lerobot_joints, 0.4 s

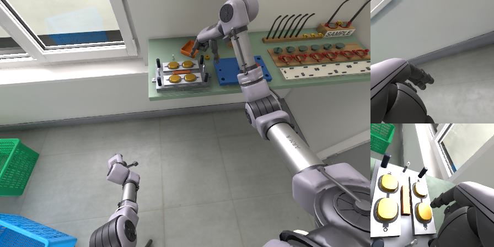R joints 51 34 79 47 -98 -25, 619 -471 928, 0 -1 -100, 91 42 0, 71, tips 15 -12 123, 26 104 125, 5 44 75, -11 40 66, -27 38 59. L joints 40 -14 4 -62 -16 62, 616 79 479, 0 0 -100, -100 0 0, 96, tips 15 12 123, 26 -105 124, 5 -106 125, -16 -106 122, -40 -102 103. Torso joints 288. Base. Camera 212 -41 1384, 38 -31 -87, -62 -78 0
{"right_j1.pos": 51.0, "right_j2.pos": 34.0, "right_j3.pos": 78.8, "right_j4.pos": 47.0, "right_j5.pos": -98.4, "right_j6.pos": -24.7, "right_grip.pos": 73, "right_thumb_x.pos": 15.3, "right_thumb_y.pos": -11.7, "right_thumb_z.pos": 123.2, "right_index_x.pos": 25.8, "right_index_y.pos": 104.0, "right_index_z.pos": 124.9, "right_middle_x.pos": 5.0, "right_middle_y.pos": 43.7, "right_middle_z.pos": 75.1, "right_ring_x.pos": -11.3, "right_ring_y.pos": 40.2, "right_ring_z.pos": 65.6, "right_little_x.pos": -27.1, "right_little_y.pos": 37.7, "right_little_z.pos": 59.1, "left_j1.pos": 40.3, "left_j2.pos": -14.0, "left_j3.pos": 4.3, "left_j4.pos": -61.7, "left_j5.pos": -15.9, "left_j6.pos": 61.6, "left_grip.pos": 100, "left_thumb_x.pos": 15.1, "left_thumb_y.pos": 12.0, "left_thumb_z.pos": 123.1, "left_index_x.pos": 25.9, "left_index_y.pos": -105.4, "left_index_z.pos": 124.4, "left_middle_x.pos": 5.0, "left_middle_y.pos": -106.2, "left_middle_z.pos": 125.3, "left_ring_x.pos": -16.1, "left_ring_y.pos": -106.3, "left_ring_z.pos": 121.7, "left_little_x.pos": -39.7, "left_little_y.pos": -102.0, "left_little_z.pos": 103.2, "t1.pos": 287.8, "forward.pos": 0.0, "left.pos": 0.0, "turn_left.pos": 0.0}

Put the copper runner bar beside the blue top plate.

{"right_j1.pos": 56.4, "right_j2.pos": 28.5, "right_j3.pos": 70.7, "right_j4.pos": 46.7, "right_j5.pos": -100.8, "right_j6.pos": -36.2, "right_grip.pos": 60, "right_thumb_x.pos": 15.4, "right_thumb_y.pos": 0.4, "right_thumb_z.pos": 125.2, "right_index_x.pos": 25.3, "right_index_y.pos": 93.6, "right_index_z.pos": 127.0, "right_middle_x.pos": 5.0, "right_middle_y.pos": 43.7, "right_middle_z.pos": 74.1, "right_ring_x.pos": -11.5, "right_ring_y.pos": 40.1, "right_ring_z.pos": 65.8, "right_little_x.pos": -27.6, "right_little_y.pos": 37.3, "right_little_z.pos": 58.3, "left_j1.pos": 40.4, "left_j2.pos": -13.9, "left_j3.pos": 4.0, "left_j4.pos": -62.2, "left_j5.pos": -15.7, "left_j6.pos": 62.2, "left_grip.pos": 100, "left_thumb_x.pos": 15.0, "left_thumb_y.pos": 11.9, "left_thumb_z.pos": 123.1, "left_index_x.pos": 25.9, "left_index_y.pos": -105.4, "left_index_z.pos": 124.4, "left_middle_x.pos": 5.0, "left_middle_y.pos": -106.2, "left_middle_z.pos": 125.3, "left_ring_x.pos": -16.1, "left_ring_y.pos": -106.3, "left_ring_z.pos": 121.7, "left_little_x.pos": -39.7, "left_little_y.pos": -102.0, "left_little_z.pos": 103.2, "t1.pos": 287.8, "forward.pos": 0.0, "left.pos": 0.0, "turn_left.pos": 0.0}
